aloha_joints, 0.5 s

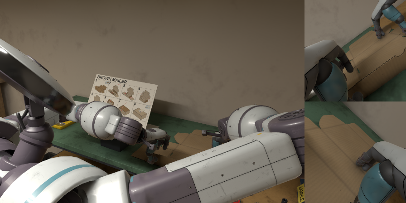R joints -23 135 44 98 92 -29 26, 851 -229 861, 3 1 -100, 90 44 3, 119, tips 21 -12 151, 30 130 154, 4 128 155. L joints 119 30 -85 130 31 -100 91, 668 -41 899, 31 0 -95, -95 1 -31, 32, tips 23 -22 137, 24 -95 139, 8 -54 93. Torso joints 281. Base. Camera -108 -528 1470, 77 53 -34, 58 -82 3
[2.076, 0.529, -1.486, 2.267, 0.536, -1.740, 1.584, 0.27, 0.023, -0.022, 0.137, 0.024, -0.095, 0.139, 0.008, -0.054, 0.093, -0.406, 2.348, 0.773, 1.706, 1.608, -0.511, 0.446, 1.00, 0.021, -0.012, 0.151, 0.030, 0.130, 0.154, 0.004, 0.128, 0.155, 0.281, 0.000, 0.000, 0.000]

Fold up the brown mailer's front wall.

[2.075, 0.528, -1.487, 2.261, 0.537, -1.735, 1.582, 0.27, 0.024, -0.022, 0.137, 0.024, -0.095, 0.139, 0.008, -0.054, 0.093, -0.427, 2.354, 0.772, 1.689, 1.631, -0.518, 0.420, 0.88, 0.019, -0.007, 0.152, 0.030, 0.130, 0.154, 0.006, 0.126, 0.156, 0.281, 0.000, 0.000, 0.000]
